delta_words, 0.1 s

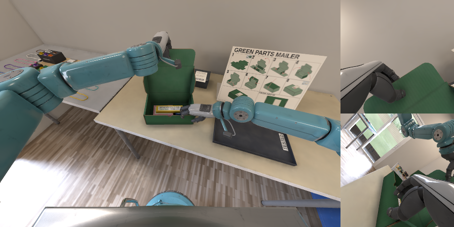R 86 434 313, -28 92 28, -90 -35 26, 37, tips 15 21 124, 21 73 125, 4 74 125. L -7 220 495, 26 74 63, 0 65 -76, 10, tips 15 -32 124, 21 -58 126, 4 -57 125. Base. Head 0 52. Camera 1318, 0 79 62, 100 0 0

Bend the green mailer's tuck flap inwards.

R right 1 down 6 tipnear 1 tipright 1 close 1t500500500i500500500m500498502 L down 5 near 7 tipaway 10 close 10t500501500i500501500m500505500 B500500500
